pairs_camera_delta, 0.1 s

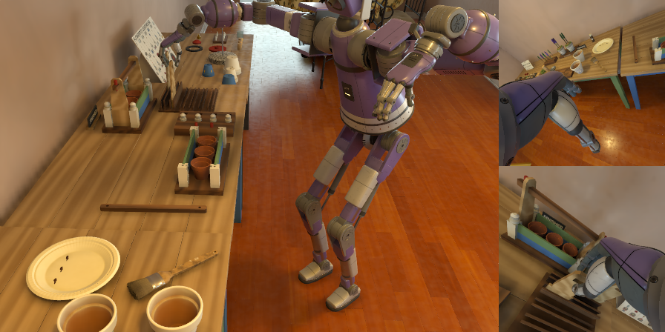R -325 -428 1949, -1 85 53, -100 -3 3, 26, tips 15 26 125, 21 67 126, 4 67 125, -12 68 122. L 351 -142 1131, -1 85 53, 83 -29 47, 96, tips 15 12 123, 21 -106 124, 4 -106 125, -13 -107 122. Base. Camera 1663, 1 -85 -53

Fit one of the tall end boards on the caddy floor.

R: position x=+0 y=+20 z=+13 rotation rx=+0.0 ry=+0.0 rz=+0.1 grip=-1 thumb thumb_x=+0 thumb_y=+0 thumb_z=+0 index index_x=+0 index_y=+0 index_z=+0 middle middle_x=+0 middle_y=+0 middle_z=+0 ring ring_x=+0 ring_y=+1 ring_z=+0 | L: position x=+0 y=+0 z=+0 | base forward=+0 left=+0 turn_left=+0.0
